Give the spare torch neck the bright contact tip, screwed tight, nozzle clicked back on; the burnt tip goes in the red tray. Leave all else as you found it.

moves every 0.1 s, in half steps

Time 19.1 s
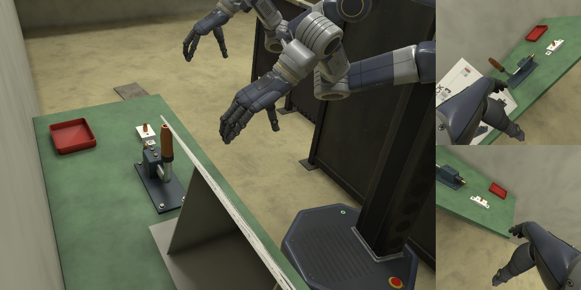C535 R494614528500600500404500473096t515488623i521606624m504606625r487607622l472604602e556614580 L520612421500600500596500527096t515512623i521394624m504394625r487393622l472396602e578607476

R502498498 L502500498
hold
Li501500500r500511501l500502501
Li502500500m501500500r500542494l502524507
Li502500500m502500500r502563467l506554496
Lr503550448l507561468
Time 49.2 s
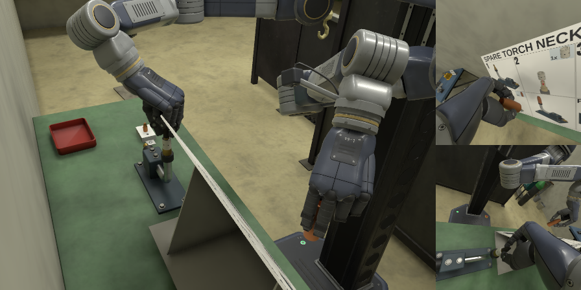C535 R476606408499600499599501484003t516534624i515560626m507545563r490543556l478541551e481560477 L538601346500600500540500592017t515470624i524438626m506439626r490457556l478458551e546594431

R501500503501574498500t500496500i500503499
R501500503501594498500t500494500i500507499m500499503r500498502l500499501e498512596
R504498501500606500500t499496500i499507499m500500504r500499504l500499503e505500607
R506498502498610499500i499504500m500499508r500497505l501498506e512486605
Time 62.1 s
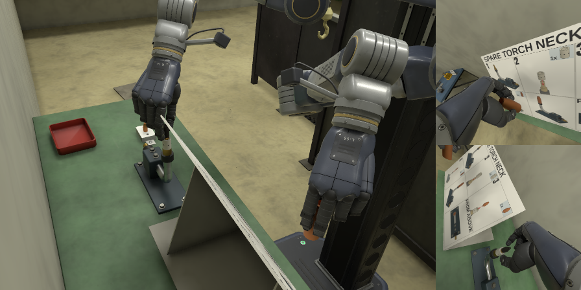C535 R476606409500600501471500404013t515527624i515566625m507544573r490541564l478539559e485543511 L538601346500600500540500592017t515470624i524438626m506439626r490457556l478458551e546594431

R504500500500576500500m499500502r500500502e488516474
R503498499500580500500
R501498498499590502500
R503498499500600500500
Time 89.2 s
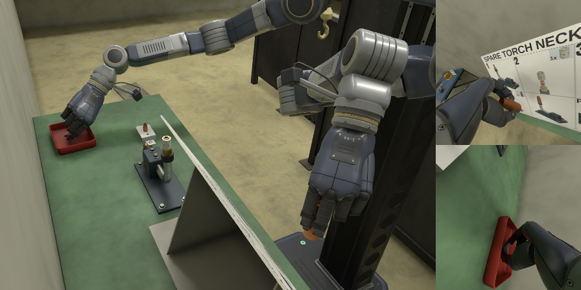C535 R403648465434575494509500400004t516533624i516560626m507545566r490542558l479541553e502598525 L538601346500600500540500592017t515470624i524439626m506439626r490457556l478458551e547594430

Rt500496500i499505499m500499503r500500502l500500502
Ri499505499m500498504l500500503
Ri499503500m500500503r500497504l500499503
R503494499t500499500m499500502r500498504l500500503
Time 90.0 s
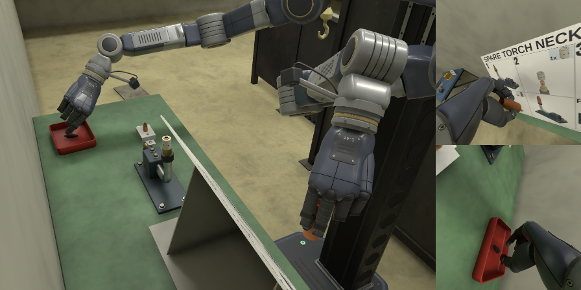C535 R404642465439579493512501401011t515529624i515566626m506543571r490540565l478540558e498591526 L538601346500600500540500592017t515470624i524439626m506439626r490457556l478458551e546594430

R548442508507488471500m500500502
R570470507508488469500m500500502l501499501
R586488511508488469500e508480524
R596494513507488471500e516484532
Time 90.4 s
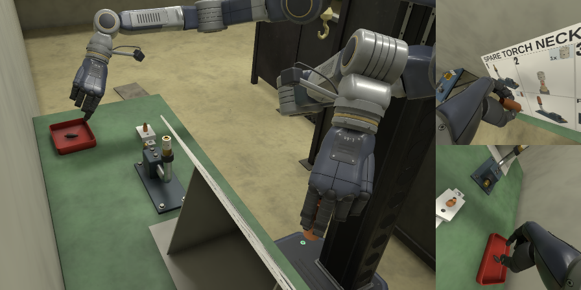C535 R418632468461592494522503403011t515529624i515566626m506543573r490540566l479539559e497583531 L538601346500600500540500592017t515470624i524439626m506439626r490457556l478458551e546594430

R602496513507488471500m500501501e518490530
R603496511508488469500e519496524
R597496509508488469500e514496518
R591500509506488472500e511498515
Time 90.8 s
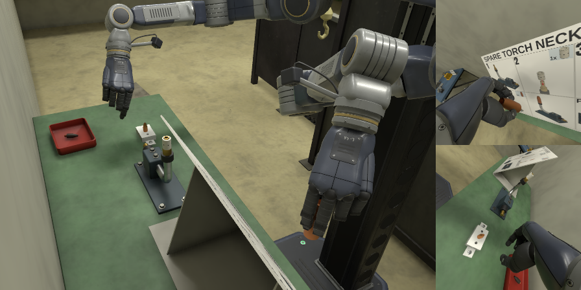C535 R441632471483598497531503405011t515529624i515566626m506544574r490540566l479539559e502581537 L538601346500600500540500592017t515470624i524439626m506439626r490457556l478458551e546594430

R568506507505490476500e509498510
R545514504503492480500
R523520502504494484500
R511522498502496490500
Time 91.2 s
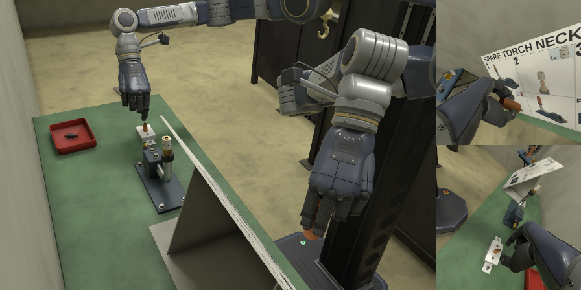C535 R452635473498600500537501407011t515529624i515566626m506544574r490540566l479539559e503582538 L538601346500600500540500592017t515470624i524439626m506439626r490457556l478458551e546594430

R505514498 Lt503485495
hold
R504498500500500500500
hold
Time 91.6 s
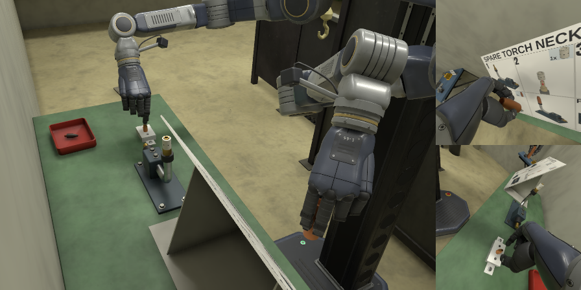C535 R452637472500600500538500408011t515529624i515566626m506544574r490540566l479539559e502583537 L538601346500600500540500592017t516470624i524438626m506439626r490457556l478458551e546594430

hold
hold
R503518499
R504534500
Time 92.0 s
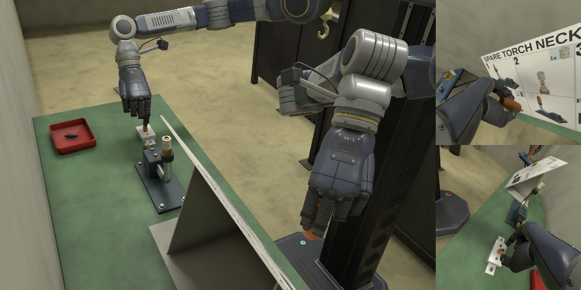C535 R452638472500600500538500408011t515529624i515566626m506544574r490540566l479539559e503584537 L538601346500600500540500592017t516470624i524438626m506439626r490457556l478458551e546594430

R504536500
R503528499t500503500i501495500
R503516499t500504500
Ri500494500
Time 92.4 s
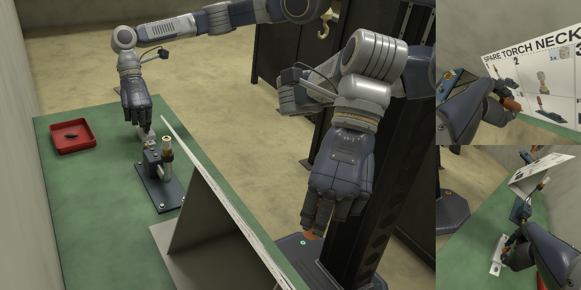C535 R452645472500600500538500408006t515532624i516561626m506544574r490540566l479539559e503587536 L538601346500600500540500592017t516470624i524438626m506439626r490457556l478458551e546594430

R504498500500500500500t499503500i500494500
Rt500503501i500498500
Rt500503500i500500499 Lt501485496
Rt501500500i500499499
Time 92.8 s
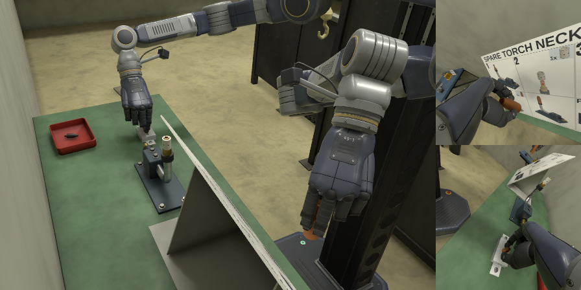C535 R453645472500600500538500408003t515534625i516560625m506544574r490540566l479539559e503587536 L538601346500600500540500592017t516471624i524438626m506439626r490457556l478458551e546594430

Rt500504498i501492498m500500499
Rt500508497i502487497m500500497r500500497l500500498
Rt501512496i503485495l501500497
R503494499t501512496i502486495m500500497r500500497
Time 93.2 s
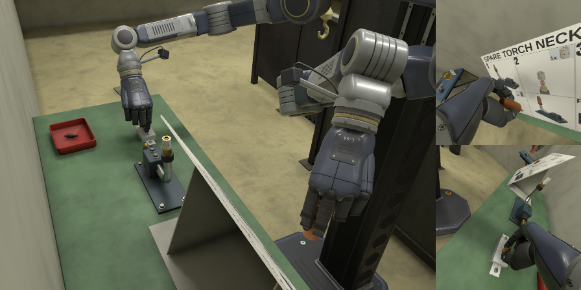C535 R453645472500600500538500408001t515534624i516557626m506544572r490540564l479539558e503587536 L538601346500600500540500592017t516471624i524439626m506439626r490457556l478458551e546594430

R502490501m500500497r500500497l501501497e495486502
R502484501m500500497e495486502
R502476501500498500500m500500497r500500497l500500498
R503458497500490500500m500500497r500501497l500500498
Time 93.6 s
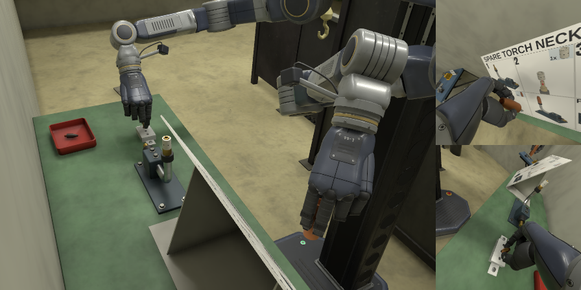C535 R453641473500600500540500408001t515534624i516556625m506544568r490540560l479540554e503585536 L538601346500600500540500592017t516471624i524439626m506439626r490457556l478458551e546594430

R505438491500482500500
R509424476500476500500i502488496m500500497r500501497l500501498
R515420461500474500500e467456479
R521432450500468500500
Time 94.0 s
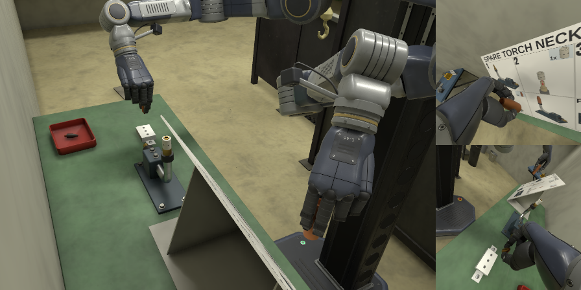C535 R455624466500600500556500417001t515534624i516557626m506544565r490541557l478541552e498577534 L538601346500600500540500592017t516471624i524439626m506439626r490457556l478458551e546594430

R525444441500464500500m500501497r500501499l500501499
R528448427500464500500
R531446418500466500500e458470437
R533444412500466500500t502512496r499501499e460464431
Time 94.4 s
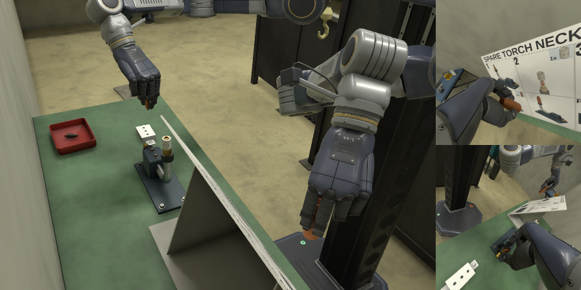C535 R460614452500600500574500433002t515534624i516557626m506545563r490542556l478542551e489571523 L538601346500600500540500592017t516471624i524439626m506439626r490457556l478458551e546594430

R533444412500466500500e461466421
R533446414500466500500e467466417
R533446414500466500500 Lt500485496m500506498
R533454418500466500500
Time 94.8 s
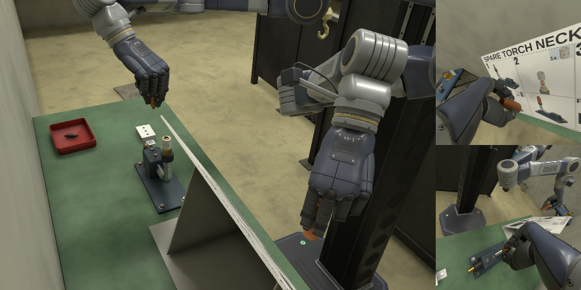C535 R467601431500600500591500458001t515535624i516557626m506545562r489542556l478542551e482563505 L538601346500600500540500592017t515470624i524439626m506439626r490457556l478458551e547594431

R532464420500466500500
R532476416500468500500e491478398
R533488414500472500500e500480397
R529502430500474500500e507490415
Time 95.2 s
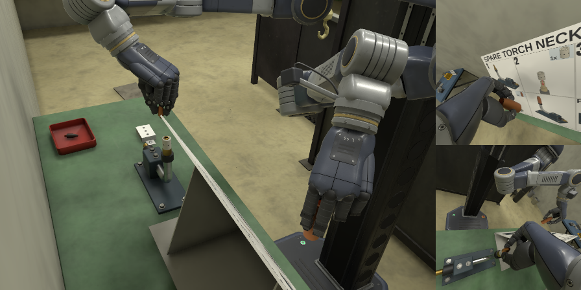C535 R473597415500600500597500478001t515535624i516557626m506545562r489542556l478542551e481559483 L538601346500600500540500592017t515470624i524439626m506439626r490457556l478458551e546594431

R520514452500478500500
R511524476499484502500
R505526491499488502500
R503516499
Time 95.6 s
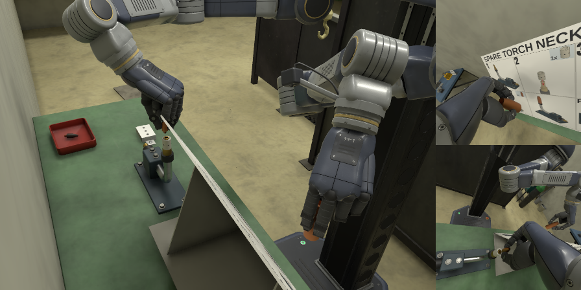C535 R476602408500600500600500492001t515535624i516557626m506545562r489542556l478542551e482560474 L538601346500600500540500592017t515470624i524439626m506439626r490457556l478458551e547594431

hold
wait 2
Lt502485496m500507497
hold
R503498503
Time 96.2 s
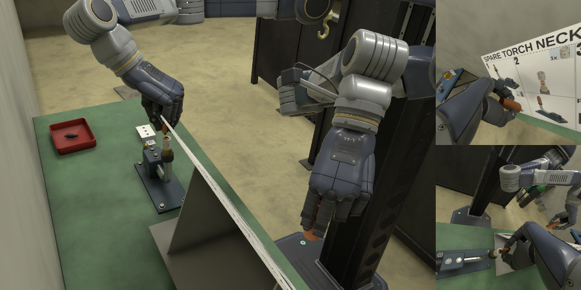C535 R476602408500600500600500492001t515535624i516557626m506545562r489542556l478542551e482560473 L538601346500600500540500592017t515470624i524439626m506439626r490457556l478458551e547594431

hold
hold
hold
R504504500
R507508498
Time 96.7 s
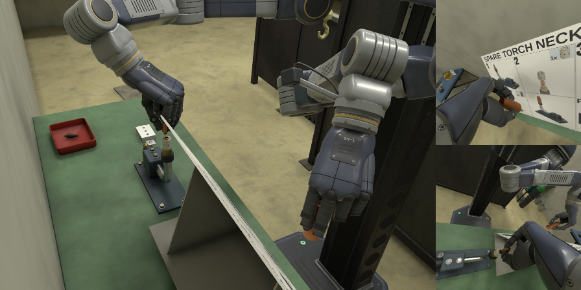C535 R476603408500600500600500492001t515535624i516557626m506545562r489542556l478542551e482561474 L538601346500600500540500592017t515470624i524439626m506439626r490457556l478458551e547594431

R505508498
R503506499
R504506501t503511497i502487495r500501500
R504504501
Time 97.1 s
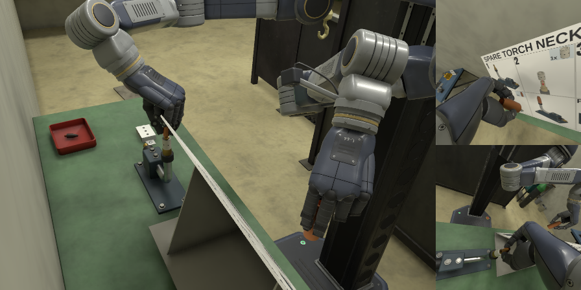C535 R477605408500600500600500492001t515535624i516557626m506545562r489542556l478542551e482562474 L538601346500600500540500592017t515470624i524439626m506439626r490457556l478458551e547594431

R502504501
R502506501
Lt503484495
hold
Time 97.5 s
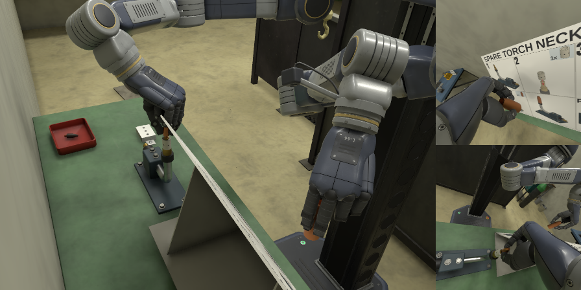C535 R477605408500600500600500492002t516534624i516556625m506545562r490543556l478542551e482562474 L538601346500600500540500592017t516470624i524439626m506439626r490457556l478458551e547594431

hold
R502500501
R502498501
R502498501
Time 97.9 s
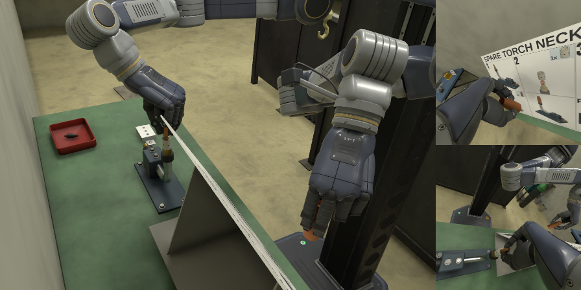C535 R477605408500600500600500492002t516534624i516556625m506545562r490543556l478542551e482562474 L538601346500600500540500592017t516470624i524438626m506439626r490457556l478458551e547594431

R503498503
R503500503
R503502503t501513496i502489496
R502502501
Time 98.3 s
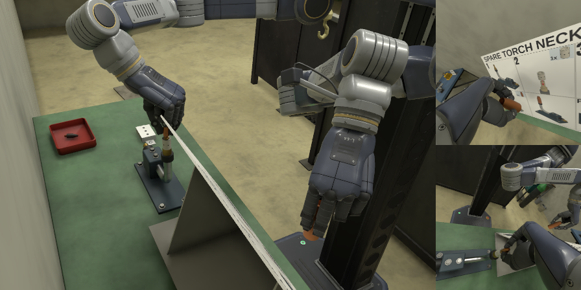C535 R477605408500600500600500492002t516534624i516556625m506545562r490543556l478542551e482562474 L538601346500600500540500592017t516470624i524438626m506439626r490457556l478458551e547594431

R502502501
hold
R502500501
Lt501485495
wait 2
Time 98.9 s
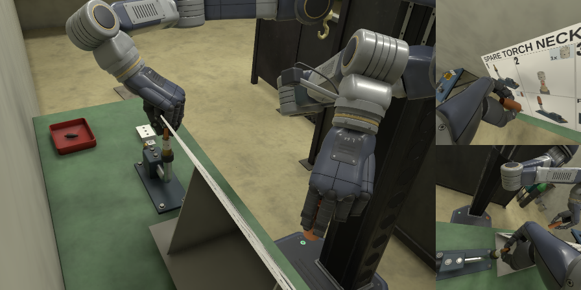C535 R476605408500600500600500492002t515534624i516556625m506545562r490543556l478542551e482562474 L538601346500600500540500592017t516470624i524438626m506439626r490457556l478458551e547594431

hold
R502500501500532500500e495506530
R502500501500568500500
R501500503500590500500e494518594
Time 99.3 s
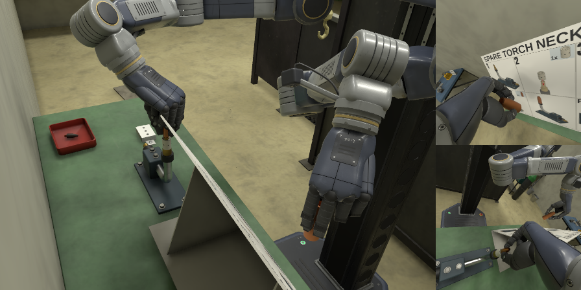C535 R476605408500600500594500467002t515534624i516556625m506545562r490543556l478542551e481564482 L538601346500600500540500592017t516470624i524438626m506439626r490457556l478458551e546594431

R501500503500602500500e501512605
R501500503500610500500e508502608
R501500503498610499500
R501500503497600501500e514468576
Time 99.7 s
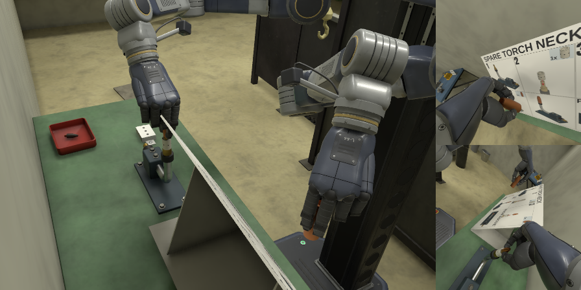C535 R476605408500600501542501409001t514535624i516557626m506545562r490543556l478542551e482564504 L538601346500600500540500592017t516470624i524438626m506439626r490457556l478458551e546594430

R501500503499592502500e514438559
R503500503500586500500
R503500503500578500500t504511496i502487495e510428512
R503500503500574500500
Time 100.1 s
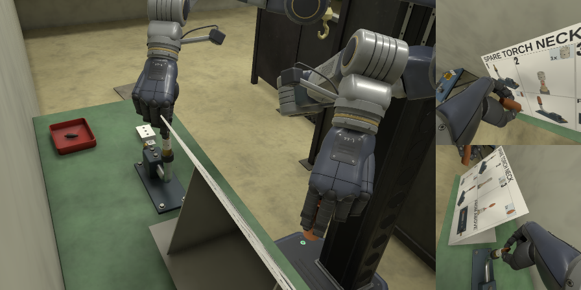C535 R476605408500600500485500401001t514535624i516557626m506545562r490543556l478542551e484550512 L538601346500600500540500592017t516470624i524438626m506439626r490457556l478458551e546594430

R503500503502576501500e500462478
R504500501502580501500
R504500501501584503500
R504500501501594503500
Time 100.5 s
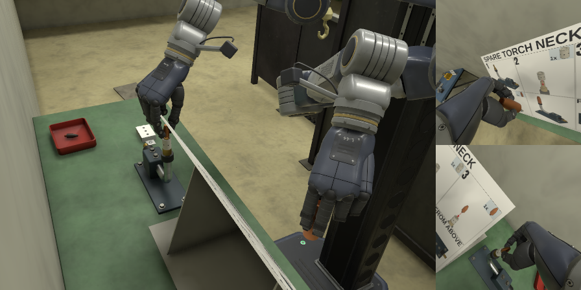C535 R476606409501600500433501426001t516536623i516558626m506545562r490543556l478542551e484542505 L538601346500600500540500592017t516470624i524438626m506439626r490457556l478458551e546594430

R504498501502606501500e491480394
R504498501502610501500e497484383
R504498500504610501500
R504498500504610501500e508510388
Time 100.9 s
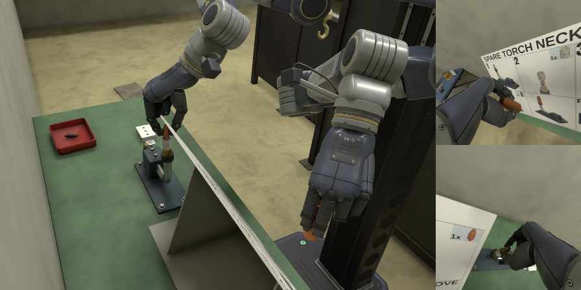C535 R476606409501600499400501505001t516535623i516557625m506545562r490543556l478542551e483540482 L538601346500600500540500592017t516470624i524438626m506439626r490457556l478458551e546594430

R504500500504612501500e520492396
R504498500502612501500e530478402
R504498500502608501500e534478415
R504498500502596501500e532484431
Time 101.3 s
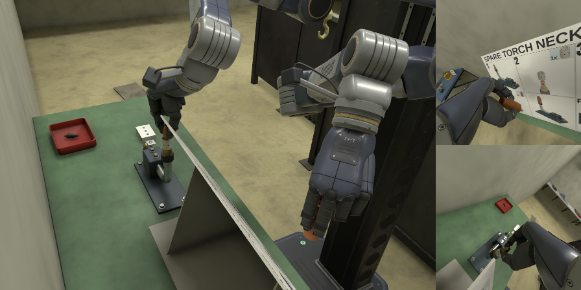C535 R476606409500600500437500578001t516535623i516557625m506545562r490543556l478542551e489537462 L538601346500600500540500592017t516470624i524438626m506439626r490457556l478458551e546594431

R503498499502582501500t501509498i502490497e526494448
R503498499500546500500t500503499i500496499
R502498501500508500500t500499500i500501500
R502498501500472500500t501498500i500501500
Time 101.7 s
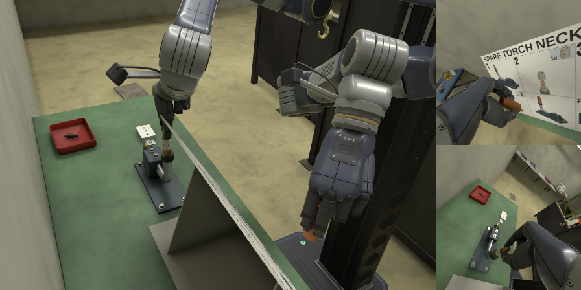C535 R476606409500600500470500595002t516534624i516558626m506545562r490543556l478542551e492536456 L538601346500600500540500592017t516470624i524438626m506439626r490457556l478458551e546594431

R502498501500444500500t501497500i500503500e499476521
R502498501500420500500t500496500i499503499
R503500503500402500500t500495500i499507499m500500502r500500503l500500502
R503498503500394500500t499497501i499505500m500497505r500500504l500499503e479488578
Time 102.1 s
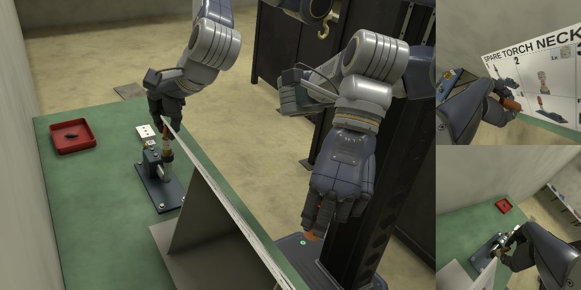C535 R476606409500600500422500563009t516530624i515563625m507545563r490543557l478542552e491530464 L539601346500600500540500592017t516470624i524438626m506439626r490457556l478458551e547594431

R501498503501392498500m500499506r500499504e466522594
R499498502500392500500t499499500i500501500m500499508r501497505l501498505e466536607
R499498502498392499500r500497504l501499503
R502500501498394499500t500499500m500500505r500498503l500500503
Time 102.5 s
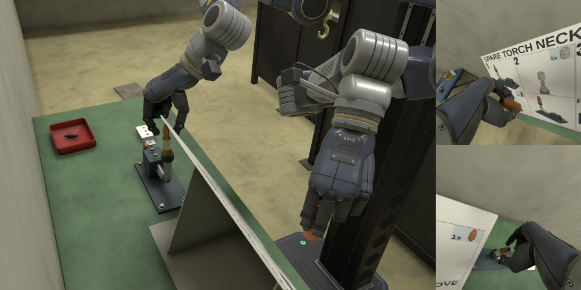C535 R476605409501600501401501486012t515528624i515566625m507543571r490540563l478540557e485534486 L538601346500600500540500592017t516470624i524438626m506439626r490457556l478458551e546594430

R504500501498398499500r500500502l500500502e495538609
R502498501498404499500r500500502l501499502
R500498500498412499500l501500501
R498500499498418499500l501500501
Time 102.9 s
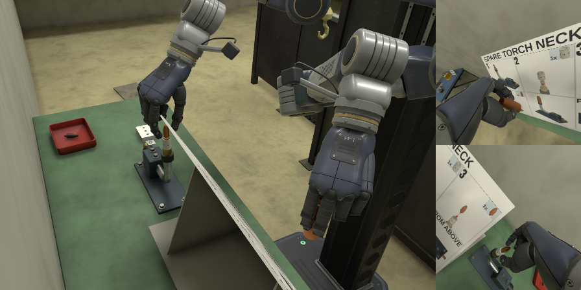C535 R476605409500600501436501423013t515527624i515567625m507543574r490540565l479539559e484542507 L538601346500600500540500592017t516470624i524438626m506439626r490457556l478458551e546594430

R499500497498422499500l500500501
R501500498500424500500
R503500499500424500500e495548502 Lt500485496
R502500501500422500500
